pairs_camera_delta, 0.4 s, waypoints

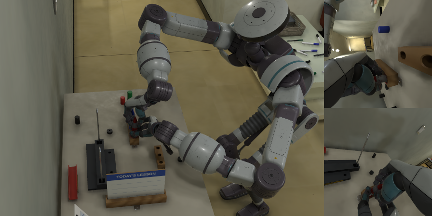R -122 65 1949, -4 79 61, -78 -41 47, 15, tips 18 40 152, 35 74 154, 9 77 154. L -125 104 1977, -84 24 49, -28 59 -76, 14, tips 19 -41 153, 34 -77 154, 8 -74 154. Base. Camera 1384, 4 -78 -62

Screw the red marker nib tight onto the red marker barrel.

R: position x=+1 y=+0 z=-1 rotation rx=+0.3 ry=+0.1 rz=+0.0 grip=+1 thumb thumb_x=-1 thumb_y=-1 thumb_z=+0 index index_x=+0 index_y=+1 index_z=+0 middle middle_x=+0 middle_y=+1 middle_z=+0 | L: position x=+2 y=+1 z=-3 rotation rx=-0.1 ry=-0.5 rz=+0.0 grip=+1 thumb thumb_x=+0 thumb_y=+1 thumb_z=+0 index index_x=+1 index_y=-1 index_z=+0 middle middle_x=+0 middle_y=+0 middle_z=+0 | base forward=+0 left=+0 turn_left=+0.0
